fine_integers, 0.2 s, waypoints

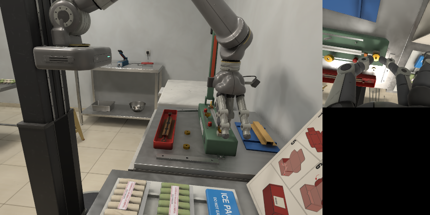R 645 -142 110, 0 0 -100, 11 -99 0, 13, tips 0 -19 176, 30 125 157, 0 17 178, -30 125 157. Base. Camera 499 -794 366, -10 94 -32, 99 11 3
64518,-14231,10984,31325,1790,-16,1313,0,-1925,17588,3034,12471,15675,0,1718,17833,-3034,12467,15676,0,0,0

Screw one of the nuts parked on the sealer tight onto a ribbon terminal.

64530,-14230,10970,29960,9315,-2,1273,0,-1912,17594,3034,12497,15652,0,1704,17837,-3034,12507,15733,5,0,-2
